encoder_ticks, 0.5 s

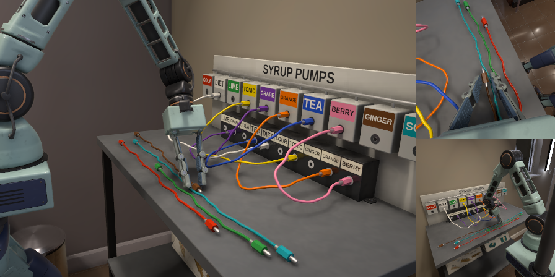R joints -10 28 -4 121 -40 45 133, 420 -90 888, -5 -49 -87, -100 8 1, 27. Torso joints 335. Base. Camera 50 -827 1221, 47 84 -27, 88 -48 2
1936,2362,2006,3429,1594,2563,3564,27,335,0,0,2048

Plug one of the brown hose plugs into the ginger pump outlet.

1935,2370,2004,3428,1588,2554,3567,0,335,0,0,2048
